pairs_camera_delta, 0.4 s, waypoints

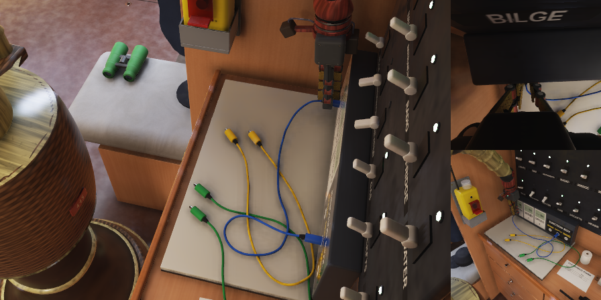R 213 -110 945, 13 62 77, -24 77 -58, 14. Camera 1648, 0 -59 -80

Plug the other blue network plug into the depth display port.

position x=+11 y=+0 z=-3 rotation rx=-0.2 ry=+1.0 rz=-0.6 grip=-14
